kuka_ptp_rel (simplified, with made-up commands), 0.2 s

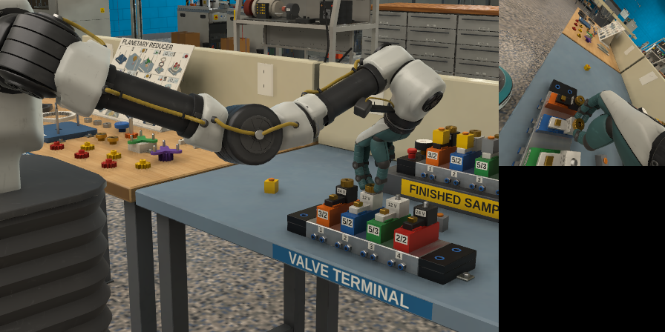R joints 60 22 53 51 -106 -74, 599 -330 115, 0 0 -100, 29 96 0, 18, tips 14 30 124, 24 62 126, 6 63 125, -10 41 58, -22 41 52. Torso joints 354. Base. Camera -461 -1141 513, 65 71 -26, 73 -68 -1

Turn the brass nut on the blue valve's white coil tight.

PTP_REL {A1 -6.49, A2 1.27, A3 11.44, A4 0.39, A5 4.29, A6 14.12}
GRIP(2.6)
SET_thumb({thumb_x 0.5, thumb_y 3.0, thumb_z -1.0})
SET_index({index_x -0.3, index_y -1.5, index_z -0.2})
SET_middle({middle_x -0.6, middle_y -1.2, middle_z -0.3})
SET_ring({ring_x -0.5, ring_y 0.5, ring_z -1.0})
